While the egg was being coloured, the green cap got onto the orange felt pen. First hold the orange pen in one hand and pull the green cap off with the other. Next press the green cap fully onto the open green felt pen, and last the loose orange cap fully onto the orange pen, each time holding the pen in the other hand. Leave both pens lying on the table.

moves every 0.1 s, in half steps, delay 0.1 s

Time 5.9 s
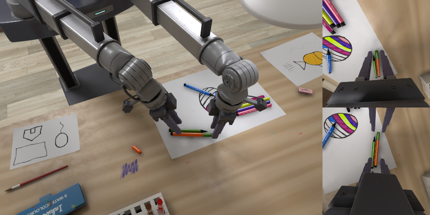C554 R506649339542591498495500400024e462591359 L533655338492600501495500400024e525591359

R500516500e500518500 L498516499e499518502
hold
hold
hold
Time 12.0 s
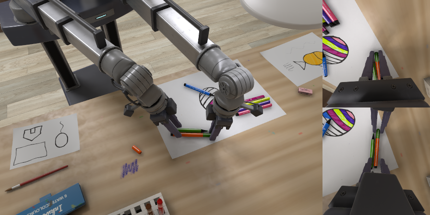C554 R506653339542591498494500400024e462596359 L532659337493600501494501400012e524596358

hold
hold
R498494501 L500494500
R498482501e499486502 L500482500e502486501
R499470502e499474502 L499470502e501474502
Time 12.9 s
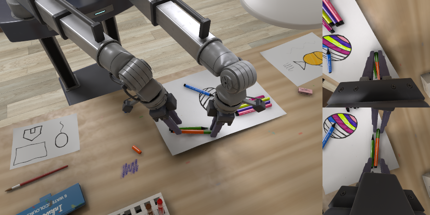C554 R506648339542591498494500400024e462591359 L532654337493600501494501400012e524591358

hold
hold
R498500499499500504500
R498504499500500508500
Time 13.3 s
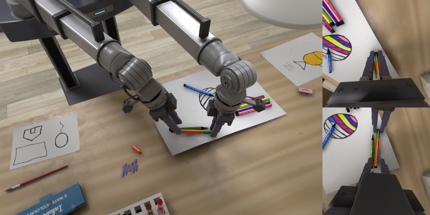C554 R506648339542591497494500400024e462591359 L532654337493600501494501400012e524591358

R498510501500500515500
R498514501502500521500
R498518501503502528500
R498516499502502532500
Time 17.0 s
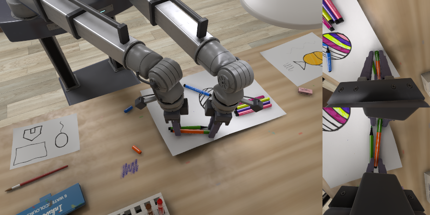C554 R505653339516599499493500400011e477591357 L530654338493600501494501400018e522591359

R499490502500500485500
hold
hold
hold
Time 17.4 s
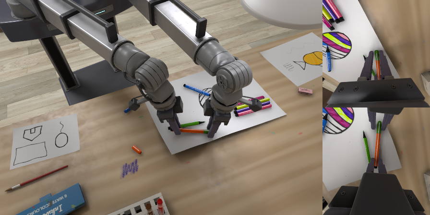C554 R506652339527596498493500400011e471591358 L530654338493600501494501400018e522591359

hold
hold
hold
L498496499
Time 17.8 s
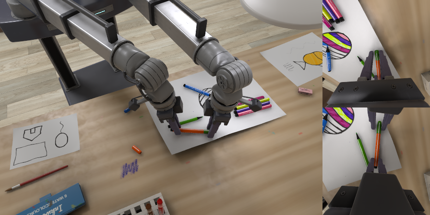C554 R506652339527596498493500400011e471591358 L530654338493600501494501400018e522591359

R500498500499500502500 L499496498500500500491
L499496498500500500491
L498498499498500499491
hold
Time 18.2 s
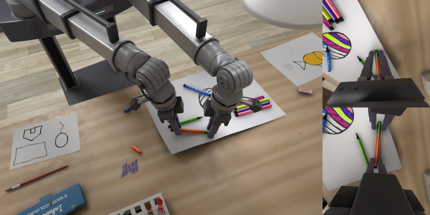C554 R506652339526597498493500400011e471591358 L530654337493600501494501400018e522591358

hold
L499498502500500500494
L499498502500500500494
L499498502500500500494
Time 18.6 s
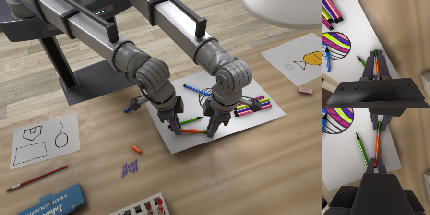C554 R506652339526597498493500400011e471591358 L530654337493600500494500400012e522591359

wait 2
R497498503 L501498502
R495498505 L505498505
R491498510 L512498509
R488498513 L520498512
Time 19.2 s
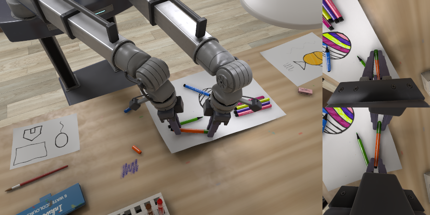C554 R506652339526597498493500400011e471591358 L530654338492600501494500400012e522591359

R483498516500500500500 L525498513501500498500
R486498519 L521498514
R486496519 L521498516
R489496518501500498500 L521498516
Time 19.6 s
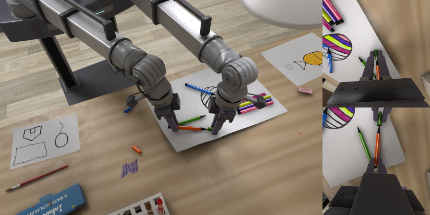C554 R503652342526597498493500400011e469591361 L534654340493600501494500400012e525591361

R493496517 L515496512
R498496522 L511498507499500502500
R509496542499498498500 L504496499502500509500
R518494563499498496500 L502492494501500519500
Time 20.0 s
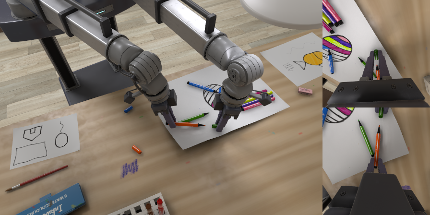C554 R502652346527596498493500400011e467591364 L537654342492600501493500400012e528591363

R524494573500498494500 L501488490503500528500
R521494568500498494500 L501482488501500534500
R514494547 L502478486503500536500
R508496525501500496500 L501476488501498534500
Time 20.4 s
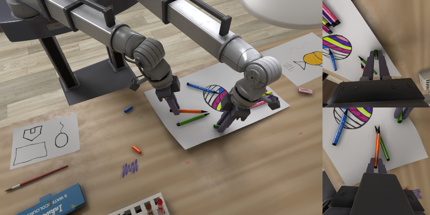C554 R506651358530595498495500400011e468591376 L538652340476597502493500400012e538591360

L499478489501498525500
L500484494500500515500
L499490498500500506500
hold
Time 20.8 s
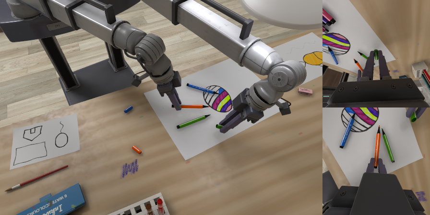C554 R507651362531595498495500400011e468591378 L538649338459591503494500400012e549591357

hold
hold
R498502499 L498502499
R498514501e502516501 L498514499e499516498
R498530501e502532501 L498530499e498532499
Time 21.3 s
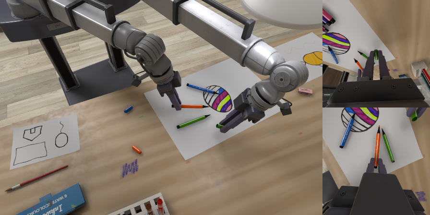C554 R507651361531595499495500400011e468591378 L538648338458591503494500400012e549591357

R499538502e502540501 L499538502e500540500
R500532500e502534501 L499532502e500534500
R500516500
hold
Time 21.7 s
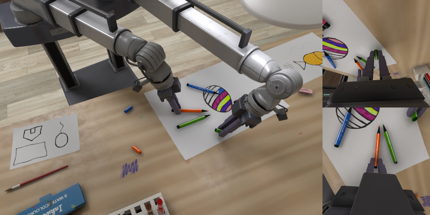C554 R507658362531595499495500400011e468598378 L538655338458591503494500400012e549598357

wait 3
R498498501500500500510
hold
hold
R500498500
hold
hold
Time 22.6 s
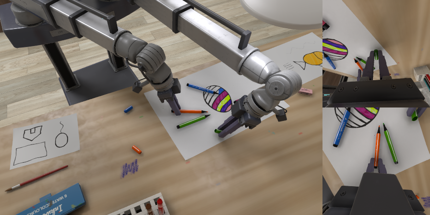C554 R507658362531595499495500400011e468598378 L538656338458591503494500400012e549598357

hold
hold
R498496501499500498500
R498494501498500493500
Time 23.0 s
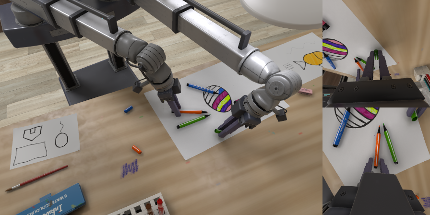C554 R507658361531595499495500400021e468598378 L538656338458591503494500400012e549598357

R500486500498500485500
R500478500499500475500
R499474498499498473500
R498476493500494477500
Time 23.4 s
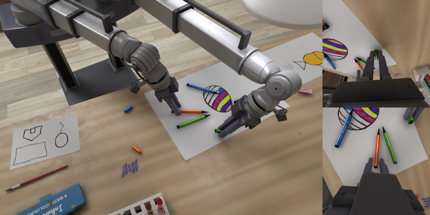C554 R507656361540592498495500400021e463598379 L538656338458591503494500400012e549598357

R499484481500482485500 L498498499
R499492465500468494500
R498496448501456498500
R499498442500450500500
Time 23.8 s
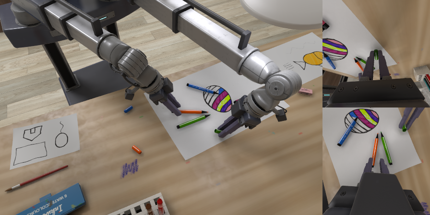C554 R507653358550587503506500400021e458598373 L538656338458591503494500400012e549598357

R498498448500454500500
R497498464500468500500
R497498481500482500500
R498498493500492500500
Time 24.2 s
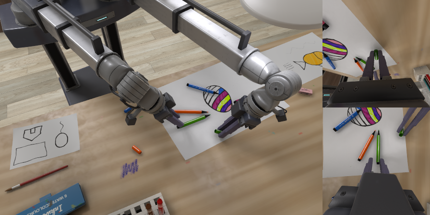C554 R507653348547587518535500406021e461598355 L538656338458591503494500400012e549598357

hold
hold
R513498506500498500500
R527498507500496500500
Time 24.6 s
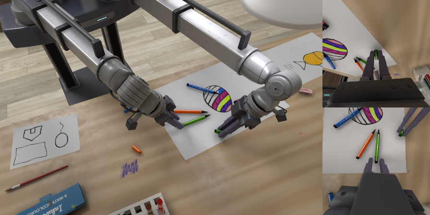C554 R507653347546587519539500408021e461598353 L538656338458591503494500400012e549598356

R523498506
R510496503
R499496502499500498500
hold
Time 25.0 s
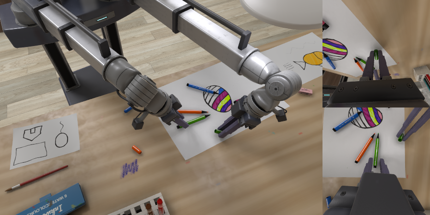C554 R511653347545587520540500409021e465598353 L538656338458591503494500400012e549598356

hold
R499502502498500501500
R499506502493502504500
R501512502483502510500
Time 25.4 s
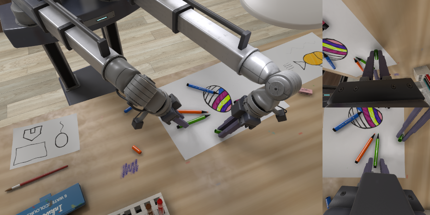C554 R511653348546587520541499409021e465599354 L538656338458591503494500400012e549599357

R501514502476504512500
R499516502471504517500
R498514499468504518500
R498510499466506520500
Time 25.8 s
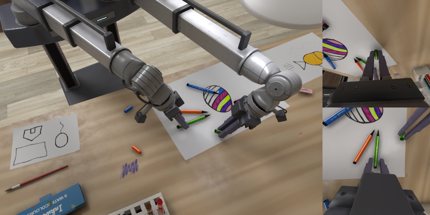C554 R511657348539592506539489409021e468599362 L538656338458591503494500400012e549599357

R498504499466506518500
R498500499468506518500
R499498498473506515500
R499498498478506511500
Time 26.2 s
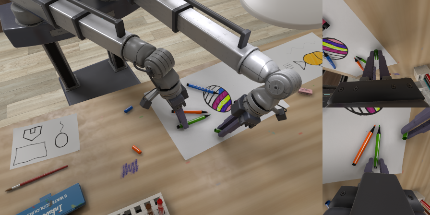C554 R511658348527595483538473412019e474598374 L538655338458591502494500400012e549598357

R499498498486504506481
hold
R499498498498502501500
hold
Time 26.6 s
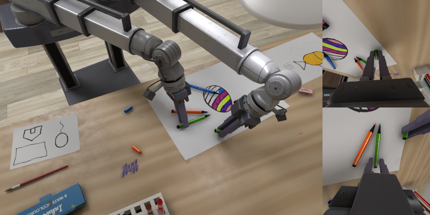C554 R511657348521594472537466414018e477599380 L538656338458591503494500400012e549599356

hold
hold
hold
hold
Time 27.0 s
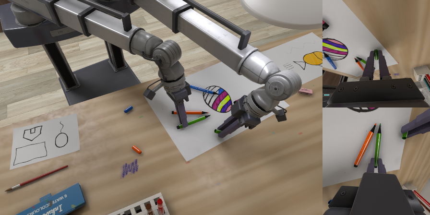C554 R511657348521593471537465414009e477599381 L538656338458591503494500400012e549599356

R500494500 L499494502
R500482500e499484496 L499482502e500484500
R501470498e499470496 L500468500e500470500
R501468498e500468494 L501466498e501468498
R498506501500500500500e503498497 L498506501e493498502
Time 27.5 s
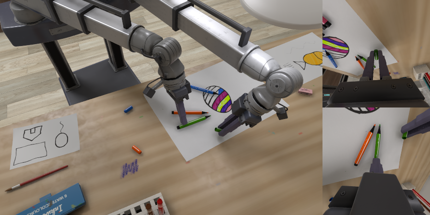C554 R511655348521593471537465414000e477596380 L538653338458591503494500400012e549596357

R497520503e499524504 Le499524502
L498520501
hold
hold
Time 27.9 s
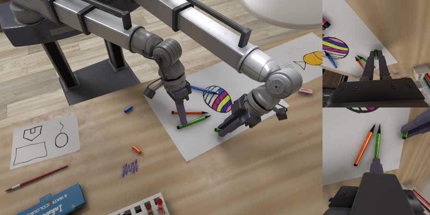C554 R511656348520594471537465414000e477597380 L538654338458591503494500400012e549597357

hold
R499498502500500500521
hold
hold
hold
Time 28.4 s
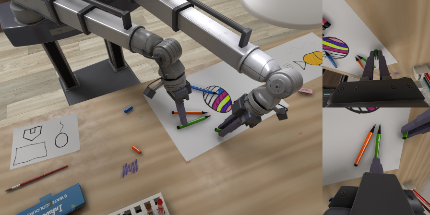C554 R511656348520594471537465414000e478597381 L538654338458591503494500400012e549597357

hold
hold
hold
hold
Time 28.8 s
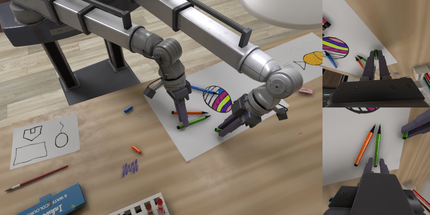C554 R511656348520594471537465414021e478597381 L538654338458591503494500400012e549597357

R498498499501500498500
R498498499503498497500
R498500499510498494500
R499502502517496492500
R499502502524494488500
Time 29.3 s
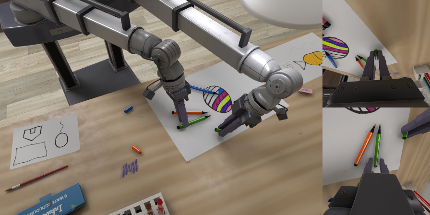C554 R511656348522594474537467413021e476597379 L538654338458591503494500400012e549597357

R499500502529492485500
R498496501533494484500
R498490501533494484500
R500486500533496484500
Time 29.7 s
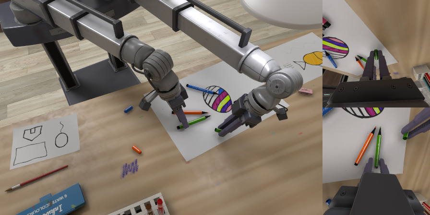C554 R511656348531595493538481410021e472597369 L538654338458591503494500400012e549597357

R505482495531498486500
R510482492527500487500
R508484494517500490500
R503488497510500494500
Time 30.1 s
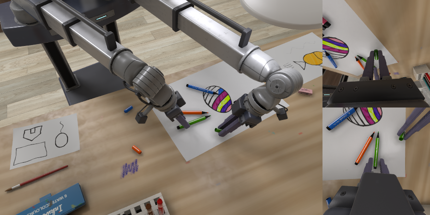C554 R512654347541590513539496408021e469597357 L538654338458591503494500400012e549597357

hold
R500496500
R499498502500500500500
hold
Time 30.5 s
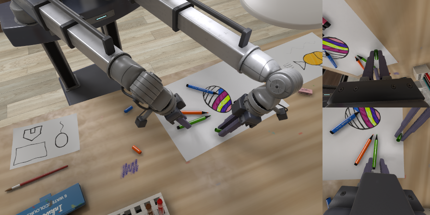C554 R513653347543589517539499408021e468597354 L538654338458591503494500400012e549597357

hold
R496500501498500501500
R493504502495500505500
R493510504487500509500
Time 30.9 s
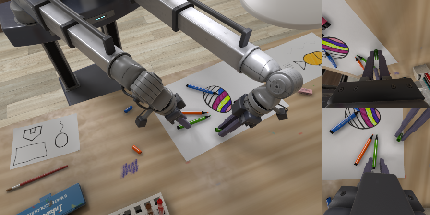C554 R512653347542589517539499408021e468597354 L538654338458591503494500400012e549597357

R491514504480500513500
R493516502474502518500
R496516501471504521500
R498512499471504521500
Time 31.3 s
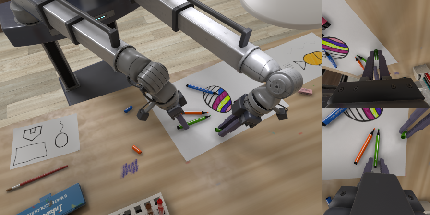C554 R511656347533594503539490408021e471597361 L538654338458591503494500400012e549597357

R498506501474504520500
R499502502479504515500
R500498500487502509500
R500498500493502504500
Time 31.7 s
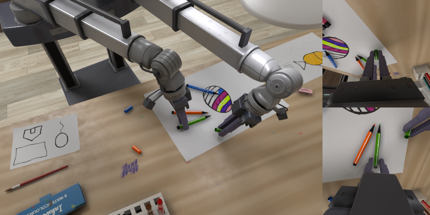C554 R511658347521597487538480410021e478597370 L538654338458591503494500400012e549597357

R498498499498500501479
hold
hold
hold
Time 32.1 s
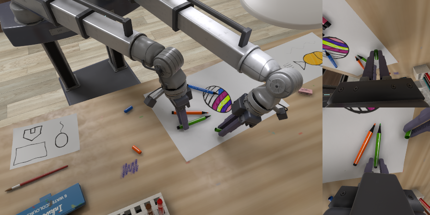C554 R511658347519597485538479410015e479597372 L538654338458591503494500400012e549597357

hold
R500498500
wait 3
R499494502 L500494500
R499484502e499486502 L500484500e500486500
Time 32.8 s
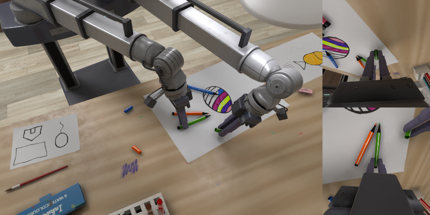C554 R511658347519597485538479410011e479597372 L538654338458591503494500400012e549597357

R498470501e500474500 L499470502e500474500
R498464499e500466500 L498462501e499466502
R498470499e500474500 L498470501e500474500
hold
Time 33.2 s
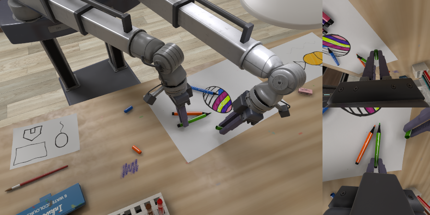C554 R511654347520597485538479410011e479593372 L538650338458591503494500400012e549593357

hold
hold
R494500498502508501500 L498502501499500496500
R489500493508516502500 L498506501499500489500
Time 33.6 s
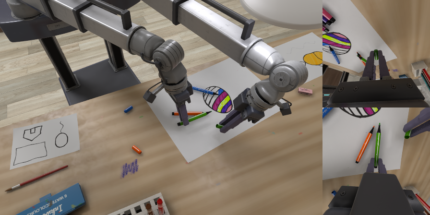C554 R511652347520597485538479410011e479591372 L538648338458591503494500400012e549591357

R481502485515532504500 L496512501499500481500
R477504477522544504500 L496516499499500473500
R474504474524550502500 L496518501499500466500
R475502477522548502500 L496516501497500464500
